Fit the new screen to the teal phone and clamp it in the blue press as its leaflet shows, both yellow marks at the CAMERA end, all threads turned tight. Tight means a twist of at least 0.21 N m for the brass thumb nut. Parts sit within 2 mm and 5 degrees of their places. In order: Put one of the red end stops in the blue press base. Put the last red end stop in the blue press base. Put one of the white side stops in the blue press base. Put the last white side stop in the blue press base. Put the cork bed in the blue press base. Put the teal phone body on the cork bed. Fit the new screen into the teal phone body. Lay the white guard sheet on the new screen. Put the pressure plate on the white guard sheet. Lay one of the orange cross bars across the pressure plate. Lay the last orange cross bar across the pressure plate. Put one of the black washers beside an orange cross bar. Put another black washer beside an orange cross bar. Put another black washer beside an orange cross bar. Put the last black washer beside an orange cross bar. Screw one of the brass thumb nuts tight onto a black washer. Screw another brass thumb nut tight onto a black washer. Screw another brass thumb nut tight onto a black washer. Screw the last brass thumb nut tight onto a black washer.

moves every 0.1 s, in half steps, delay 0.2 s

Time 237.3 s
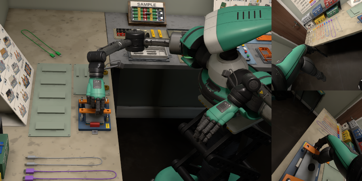C536 R494797626500600496512496401016t516531624i523563626m507562626r490543556l478541551e529766722 L593751545500600501588500547096t515512623i521394624m504394625r487393622l472396602e683751542

R500512500
R500512502
R500510502
R500510502
R500508500
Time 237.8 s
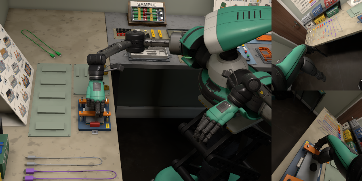C536 R494801626500600497512497401016t516531624i523563626m507562625r490543556l478541551e529767722 L593751545500600501588500547096t515512623i521394624m504394625r487393622l472396602e683751542

R500506500
R502504500
hold
hold
hold
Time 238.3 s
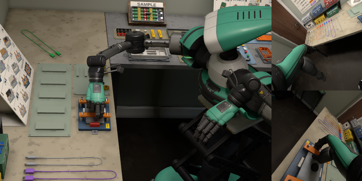C536 R494803626500600497512497401016t516531624i523563626m507562626r490543556l478541551e530768722 L593751545500600501588500547096t515512623i521394624m504394625r487393622l472396602e683751542

Rt501516495i499491497m499492497
Rt500506499i500497499m500497499
Rt500499500i500501500m500501500
Rt500499500i500501500m500501500
Rt500498500i499502500m500502500
Rt500498500i500502500m500502500
